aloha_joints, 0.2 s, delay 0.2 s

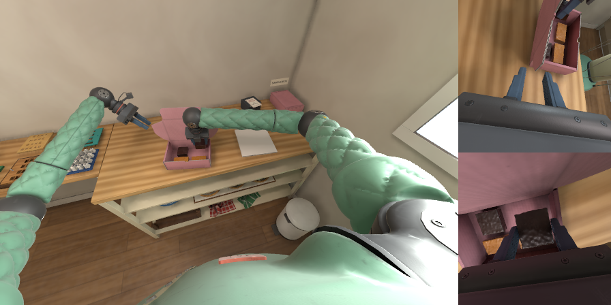R joints 66 30 -82 106 55 -90 84, 749 -18 108, 23 -4 -97, -18 -98 0, 55. L joints 52 37 -41 80 97 -95 -66, 866 236 190, -19 -64 -74, -98 18 9, 30. Torso joints 807. Base. Head -15 49. Camera 142 -18 712, 63 -17 -76, -26 -97 0
[0.900, 0.647, -0.720, 1.397, 1.690, -1.649, -1.160, 0.27, 1.157, 0.523, -1.426, 1.848, 0.960, -1.576, 1.467, 0.50, 0.807, 0.000, 0.000, 0.000, -0.261, 0.855]

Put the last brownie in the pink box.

[0.900, 0.647, -0.720, 1.400, 1.689, -1.649, -1.156, 0.27, 1.157, 0.469, -1.423, 1.772, 0.952, -1.568, 1.455, 0.50, 0.807, 0.000, 0.000, 0.000, -0.258, 0.855]
